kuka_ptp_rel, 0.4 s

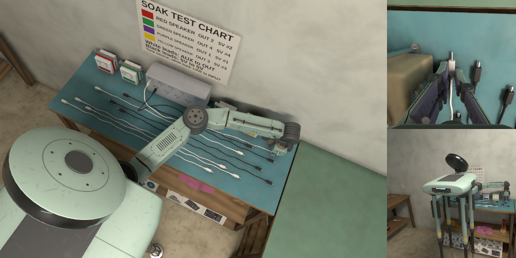R joints 13 97 92 64 -92 -88 9, 705 -468 21, 11 -3 -99, -99 -6 -10, 10. Torso joints 592. Base. Camera 87 -270 1225, 41 13 -90, 44 -90 7

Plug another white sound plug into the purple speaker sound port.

PTP_REL {A1 -1.50, A2 2.43, A3 0.18, A4 2.07, A5 -2.25, A6 -0.67, A7 -1.51}
GRIP(0.1)
SET_torso({t1 -1.6})
